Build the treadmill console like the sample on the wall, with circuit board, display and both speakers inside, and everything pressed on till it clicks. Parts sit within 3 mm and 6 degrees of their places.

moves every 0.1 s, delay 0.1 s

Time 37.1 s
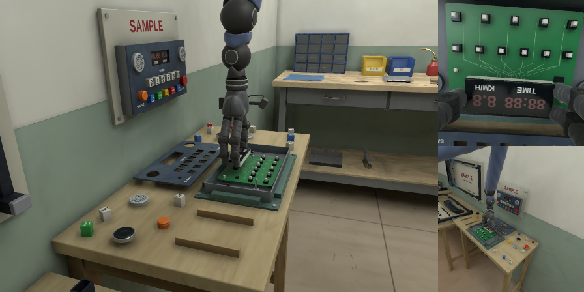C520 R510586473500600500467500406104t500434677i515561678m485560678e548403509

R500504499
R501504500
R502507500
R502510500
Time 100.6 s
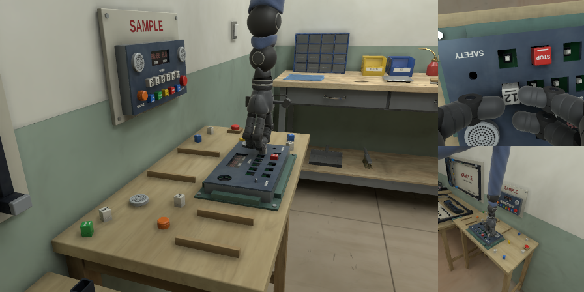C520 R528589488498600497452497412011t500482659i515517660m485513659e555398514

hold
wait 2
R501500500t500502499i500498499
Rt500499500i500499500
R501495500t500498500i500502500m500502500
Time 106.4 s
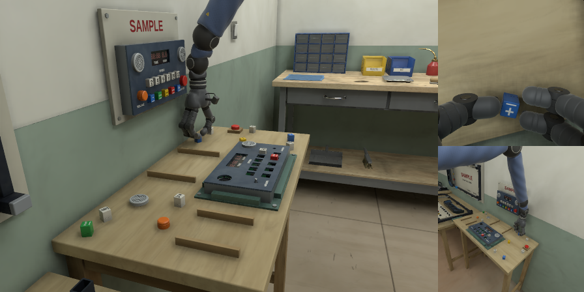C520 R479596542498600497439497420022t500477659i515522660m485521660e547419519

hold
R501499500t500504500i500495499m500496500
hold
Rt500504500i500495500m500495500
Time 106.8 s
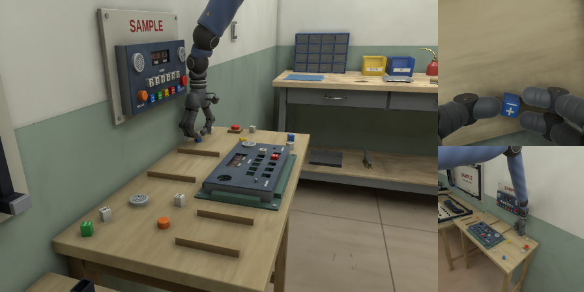C520 R479596542498600497439497420017t500479659i515519660m485518660e547419519

Rt500504500i500495500m500495500
hold
Rt500499500i500500499m500499500
Rt500501498i500500499m500498498
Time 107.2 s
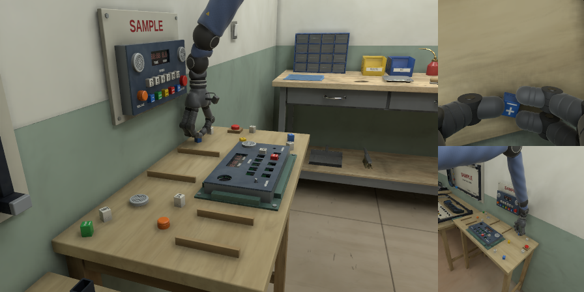C520 R479595542498600497439497420012t500481659i515514660m485516661e547419519

Ri500500499
Rt500503499i500498500m500497499
Rt500503499
hold
Ri500499500m500496499
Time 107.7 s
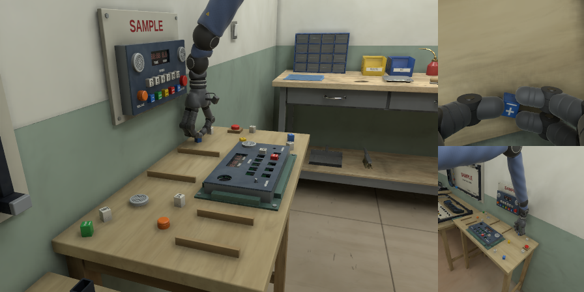C520 R479596542498600497439497420012t500481659i515514659m485516660e547419519

Rt500503499i500499500
R501497500
R502490499
R503480498e501491496
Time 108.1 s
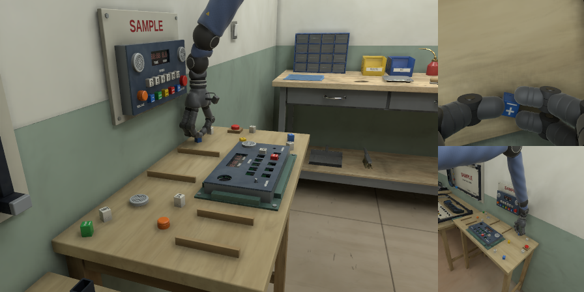C520 R479595542498600497439497420011t500481659i515513659m485516661e548418519

R511468491500498500500
R520462483500496500500i500499500m500495498
R531470473499494500500
R539483465499491500500
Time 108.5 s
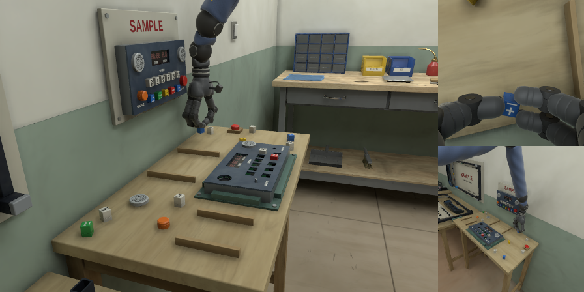C520 R485582536497600498443496418010t500481659i515512659m485516661e554402516

R543493462500490500500
R543497460500490500500
R544499459499490500500e502488492
R544498460499491500500
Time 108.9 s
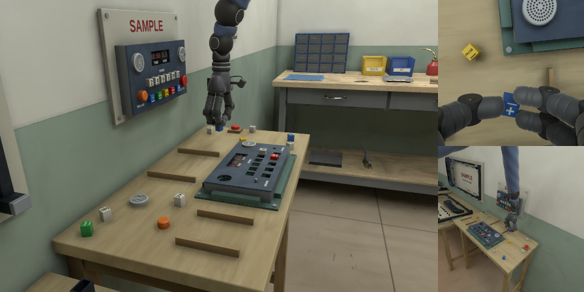C520 R501579521497600498454496411010t500481659i515512659m485516661e557395514

R544498460499491500500
R545498460499490500500
R545498461499490500500
R544499461499490500500
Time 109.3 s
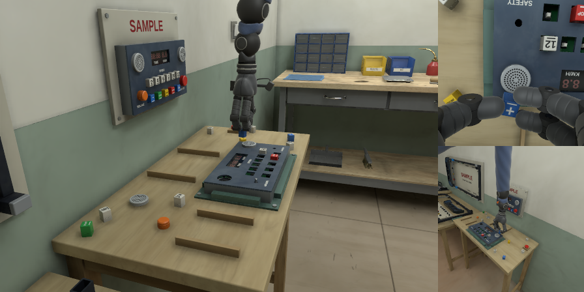C520 R523579501497600496470496405010t500481659i515512659m485516661e560387510

R541501463499491500500
R537504467500492500500
R526508476500494499500
R515510486499497499500
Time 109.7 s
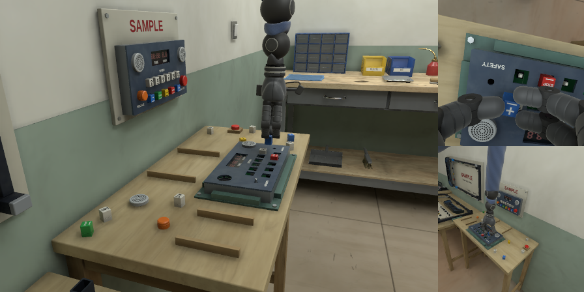C520 R539581485497600496483496402010t500481659i515512659m485516661e558389510

R507507495
hold
hold
hold
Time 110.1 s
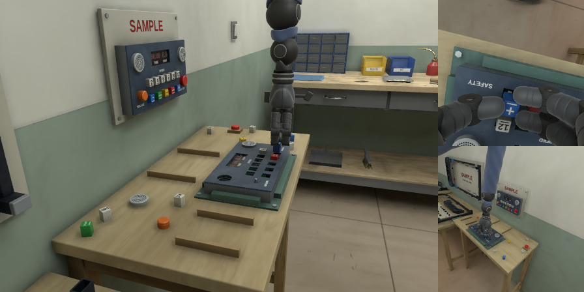C520 R542584483498600495484495401010t500481659i515512659m485516661e557391510

hold
R501500500500499500500
R501502499499498500500
R501504499
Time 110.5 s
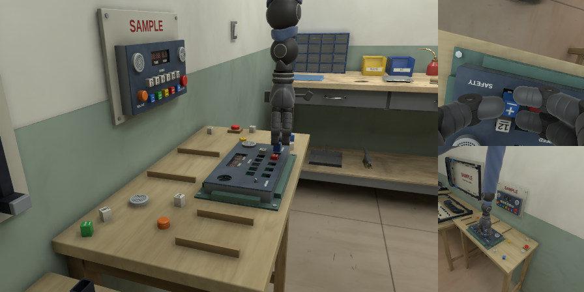C520 R542584483498600495485495401010t500481659i515512659m485516661e557391510

R501504500m500494497
R501505500
R501506500500500501500
R501506500
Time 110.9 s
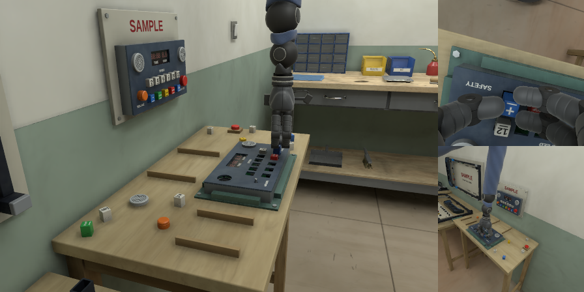C520 R542587483498600494486494401010t500481659i515512659m485516661e555394511

R501505500
hold
hold
hold
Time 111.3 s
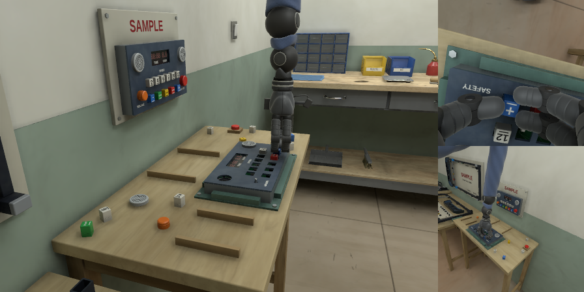C520 R542589483497600494486494401010t500481659i515512659m485516661e554396511

R502499500m500496498
Rt500501500m500499499
R501496500t500499500i500501500m500501500
R500492498499500500500t500497500i500503500m500502500
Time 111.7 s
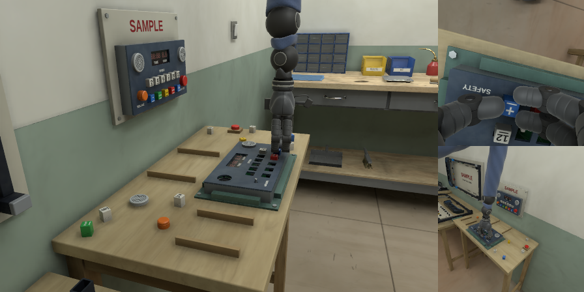C520 R542589483497600494486494401010t500481659i515512659m485516661e555396511

R495491489493500500500t500496500i500504500m500504500
R491494482487500500500t500496500i500508501m500505500
R494501487490500500500i500507501
R499508495i500506501
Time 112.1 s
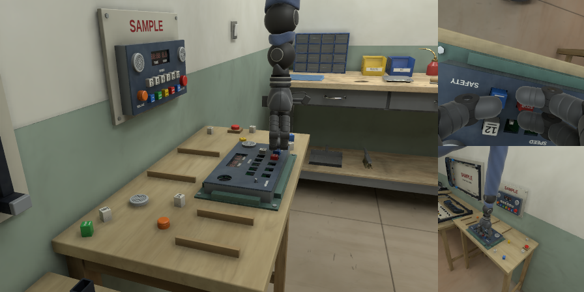C520 R539587478497598483486483403019t500477659i515517660m485520661e557395514

R501511499i500503500
R501511499t500499501m500500499
R501509498t500497503
Rt500496505
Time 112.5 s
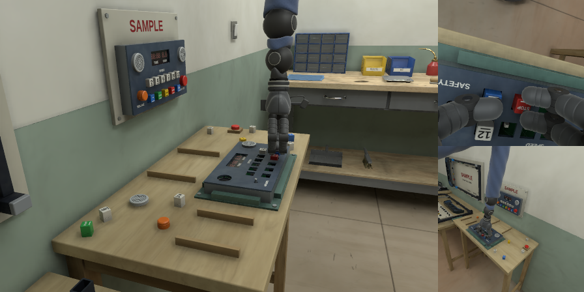C520 R539589478497598483486483403019t500480655i515521660m485521660e556398515

Rt500496506
Rt500495507
R500506497t500494507
R500498497t500493508
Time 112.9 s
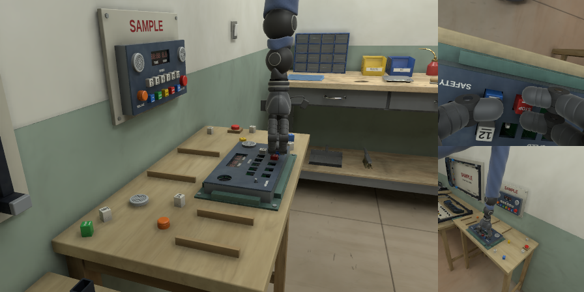C520 R539589478498599483486483402019t500480655i515521660m485521660e556398514

R501489500498499501500t500493508
R507481514500495501500t500494506
R514476530502490501500t500498501
R520482543504486501500t500502497
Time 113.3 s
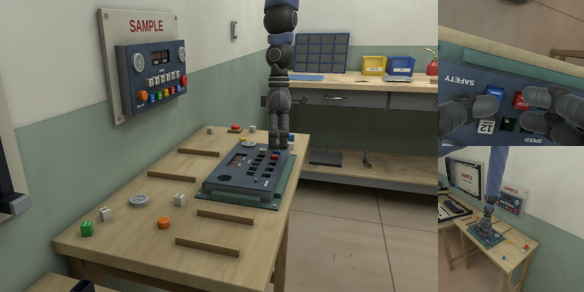C520 R540584482498599484491484402026t500473663i515521660m485521660e561389513

R523492551505484501500t500504496
R523500554505483501500
R521505552506484500500
R518515545505486500500
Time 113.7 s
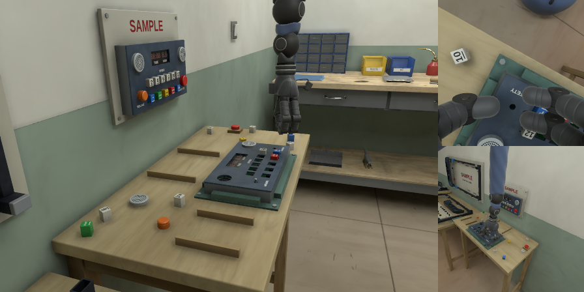C520 R550581505500600491516491402022t500477659i515521660m485521660e562386511

R515524536504488500500
R510525520503493500500
R504520507
R502510501
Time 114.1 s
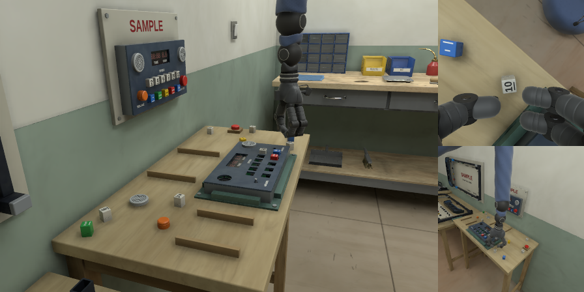C520 R555591518501600496530495405022t500477659i515521660m485521660e556396513

R501501499501500500500
R502498499
hold
hold
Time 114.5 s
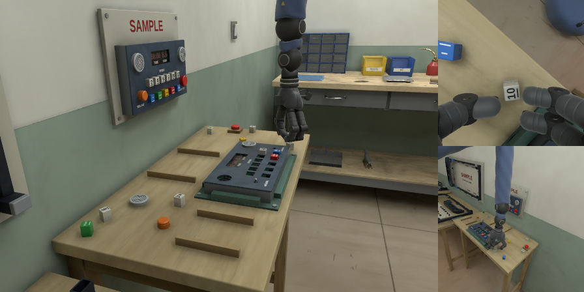C520 R556593518501600496530496405022t500477659i515521660m485521660e556396513

hold
R500500500
R500500499
hold
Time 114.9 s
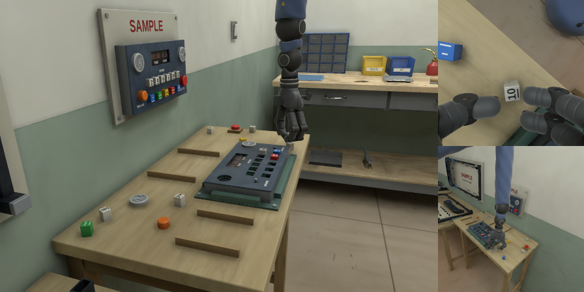C520 R555593518501600496530496405022t500477659i515521660m485521660e555397514

hold
hold
R500502499
R500506499
R501507499
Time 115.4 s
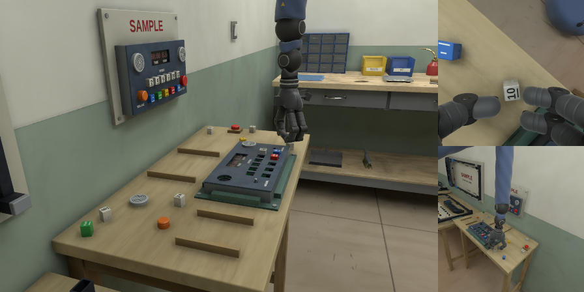C520 R555593518501600496530496405022t500477659i515521660m485521660e555397514

R501506499
hold
hold
hold
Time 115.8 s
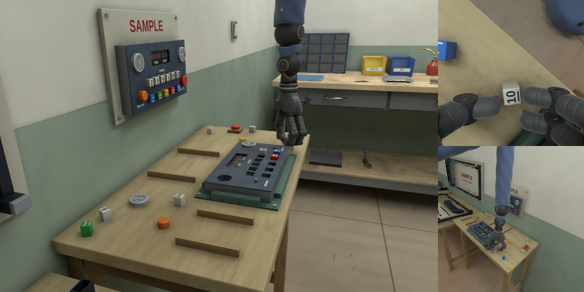C520 R555596518501600496530496405022t500477659i515521660m485521660e554400514

hold
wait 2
Rt500505500i500495500m500495500
hold
Ri500495500
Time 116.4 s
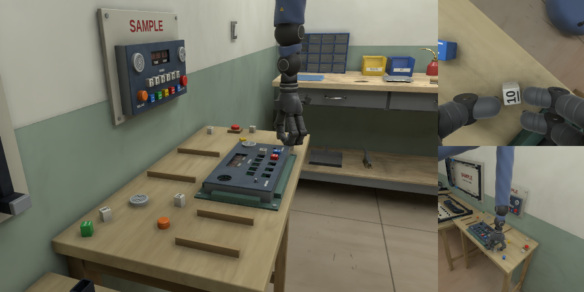C520 R555596518501600496530496405018t500479659i515520660m485519660e554400514

Rt500504500i500495500m500496500
Rt500498499i500499500m500500501
Rt500500499i500499499m500499500
Rt500501498i500498498m500499499
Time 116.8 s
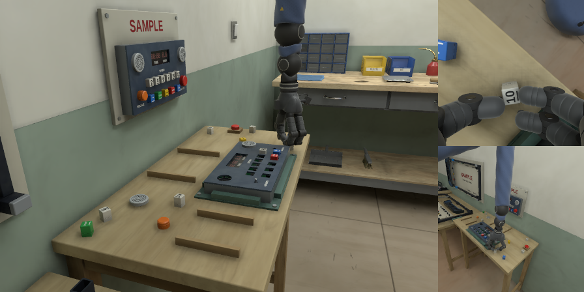C520 R555596518501600496530496405013t500481659i515517660m485516660e554400514

Rt500503499i500497499m500498499
Rm500498499
Rt500503499
hold
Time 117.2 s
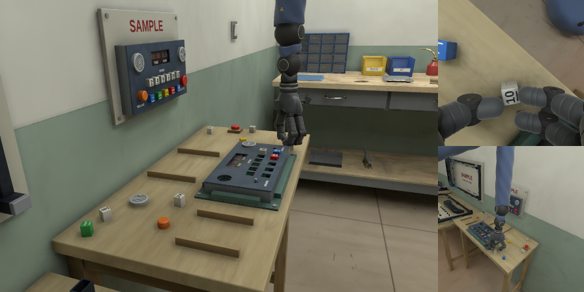C520 R555596518501600496530496405012t500481659i515517660m485514659e554400514

Rm500499500
hold
R501495500i500496499
R501486500
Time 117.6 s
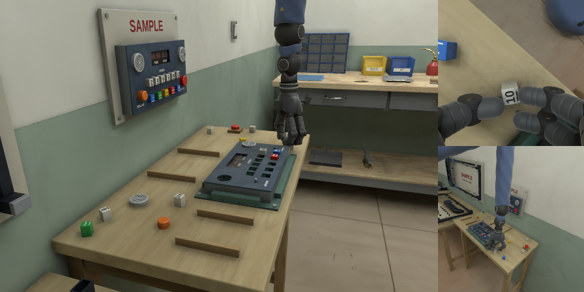C520 R555596518501600496530496405011t500481659i515517661m485513659e554399514

R501473499
R501460499
R494462489500494500500
R480476472500484500500
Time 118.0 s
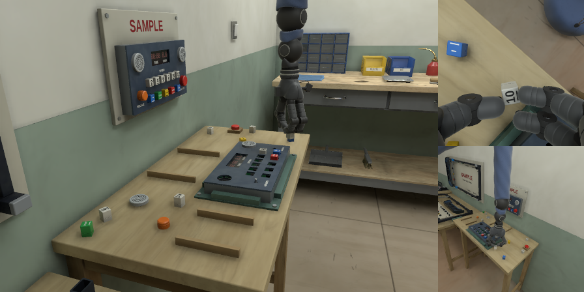C520 R554581516501600497534497406011t500481659i515516661m485513659e561385509

R471491459500478499500
R467498454500476499500e482504481
R466499453500475500500
R468499453500475500500
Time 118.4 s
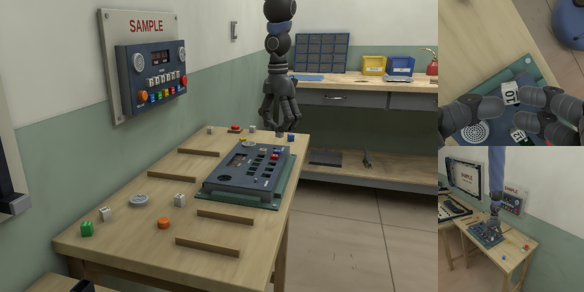C520 R541579499503600498561496421011t500481659i515516661m485513659e557384503

R470499455500476500500
R472499459499478500500
R479503469499483500500t500503499i500495498m500499500
R489511484499491500500
